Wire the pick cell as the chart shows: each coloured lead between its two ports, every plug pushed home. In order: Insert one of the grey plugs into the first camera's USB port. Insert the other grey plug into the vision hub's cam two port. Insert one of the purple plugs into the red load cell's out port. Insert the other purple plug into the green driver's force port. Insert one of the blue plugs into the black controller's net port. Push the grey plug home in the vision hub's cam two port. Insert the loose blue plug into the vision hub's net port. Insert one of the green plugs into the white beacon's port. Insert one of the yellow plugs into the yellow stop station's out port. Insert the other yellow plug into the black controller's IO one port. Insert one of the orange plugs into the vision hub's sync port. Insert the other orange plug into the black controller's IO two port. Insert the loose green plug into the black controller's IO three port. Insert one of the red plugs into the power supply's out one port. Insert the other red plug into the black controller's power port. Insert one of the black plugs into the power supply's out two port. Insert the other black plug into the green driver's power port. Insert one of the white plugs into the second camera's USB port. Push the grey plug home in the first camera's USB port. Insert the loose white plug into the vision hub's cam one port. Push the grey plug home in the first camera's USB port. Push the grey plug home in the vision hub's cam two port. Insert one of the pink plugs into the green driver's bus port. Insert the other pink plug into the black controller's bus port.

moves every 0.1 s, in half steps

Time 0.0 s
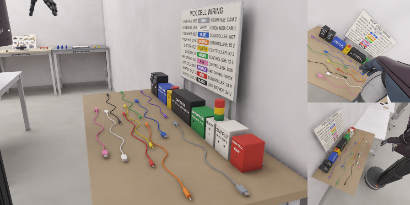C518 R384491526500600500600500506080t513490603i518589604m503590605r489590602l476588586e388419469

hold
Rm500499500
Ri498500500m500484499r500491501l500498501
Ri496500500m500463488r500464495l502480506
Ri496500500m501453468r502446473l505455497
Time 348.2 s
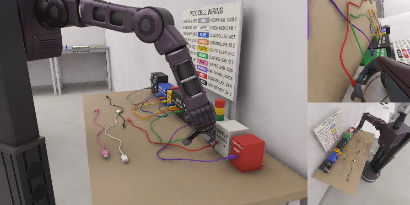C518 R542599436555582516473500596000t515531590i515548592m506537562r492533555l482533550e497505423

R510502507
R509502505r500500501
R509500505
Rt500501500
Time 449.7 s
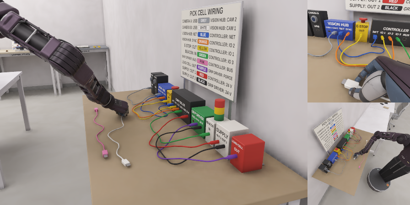C518 R457605532494581559600500510005t514527604i513553605m505537562r492534555l482533550e427530452

Rr500500497
Ri501487496m500500497l501500498
Rr500500498
Rm500500497r500500498l500500498
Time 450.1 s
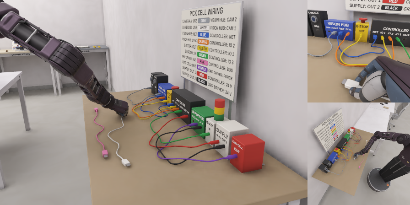C518 R457605532494581559600500510004t514528604i513553605m505537558r492534552l483533547e427530452

Ri502488496r500500498l500500498
R497500499t501515495i503485495m500500497r500500498
R497480499t501518493i503483493r500500498l500500498
R502456499498502501500i503482493m500500498r500500498
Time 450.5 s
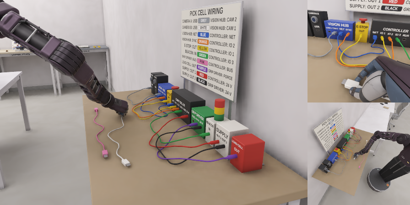C518 R457603532494581559600500509003t514529604i513553605m505537555r492534550l482533545e427529451

R517430499500508500500t501512496i502488496m500500498r500501498l500501498
R533424496500518500500t501507498i501493498m500501498
R556442492500532500500
R571470492500542500500r499501499l500501499
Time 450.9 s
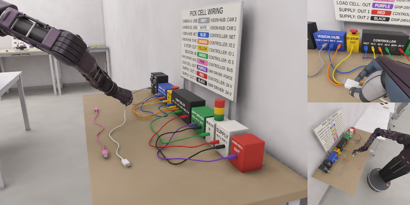C518 R465591531503581559600500495005t514528604i513553605m505538553r492535548l482534543e431522449

R567496494500540500500
R555506495500530500500t500509497i501491497
R530506498500518500500t501511497i502489497r500501499
R510502498t500508498i501492498
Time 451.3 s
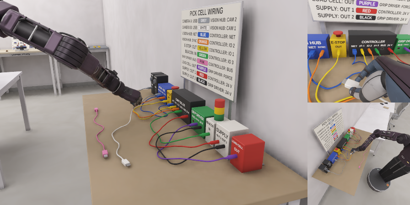C518 R475592530513581557597501477004t514528604i513553605m505538553r491536547l482535543e430525453

hold
R497498499499500498500
hold
R498500501
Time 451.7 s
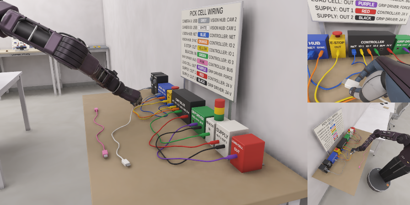C518 R475592530514581557597500477005t514528604i513553605m505538553r492536547l482535543e430525453

B501501499
B503503497
B506507495
B509511492
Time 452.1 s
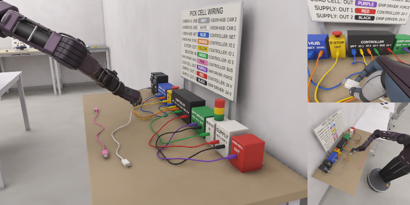C518 R475592530514581557597500476005t514528604i513553605m505538553r492536547l482535543e430525454

B512516489
B515520485
B519523482
B522526480
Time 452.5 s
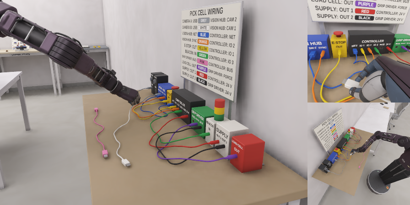C518 R473592533517581556596500471005t514528604i513553605m505538553r492536547l482535543e425525459

B525530478
B528534474
B530537472
B532540470
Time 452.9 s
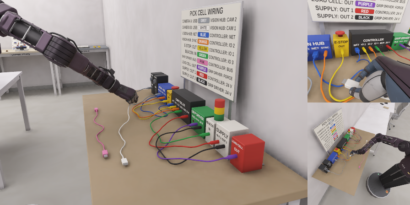C518 R470592539521581555593500464005t514528604i513553605m505538553r492536547l482535543e417525467

B536543467
B539545465
B541548463
B542550462
